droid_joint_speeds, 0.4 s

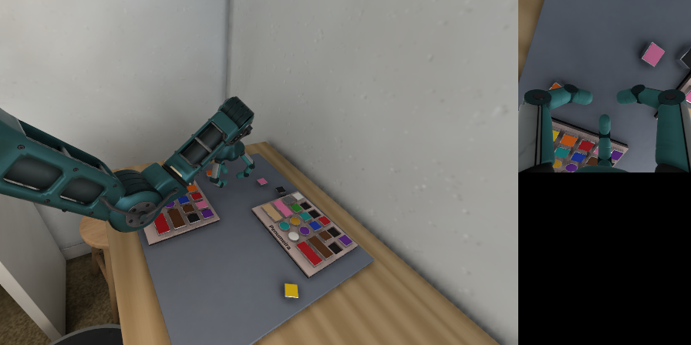R joints -15 31 91 37 -101 114, 545 186 37, 15 0 -99, 4 -100 1, 40, tips 0 -28 136, 24 14 137, -24 14 136. Torso joints 594. Base. Camera 283 -324 476, 47 66 -58, 86 -50 12

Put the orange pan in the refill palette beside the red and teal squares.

[-0.34, 0.11, -0.18, -0.10, -0.12, -0.26, 0.73, 0.000, 0.000, 0.000, 0.000, 0.000, 0.000, 0.000, 0.000, 0.000, 0.000, 0.000, 0.000, 0.000]
